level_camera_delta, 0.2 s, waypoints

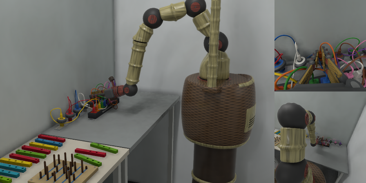R -268 652 2160, -82 28 49, 51 -1 86, 11. Base. Camera 734, 0 28 96, 100 0 0

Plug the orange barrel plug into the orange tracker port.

R502504500498500497491 B500500500
